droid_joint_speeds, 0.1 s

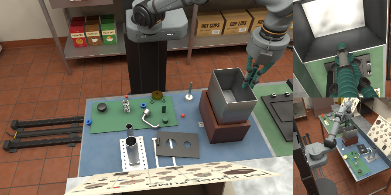R joints 0 -42 48 45 -34 107 68, 566 311 1009, 0 -2 -100, -86 -51 1, 8. Torso joints 735. Base. Camera 1080 -70 1571, -66 3 -75, 9 100 -3

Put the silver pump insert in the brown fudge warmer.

[0.05, -0.07, 0.00, 0.05, 0.03, -0.07, 0.05, 1.00, 0.000, 0.000, 0.000, 0.00]
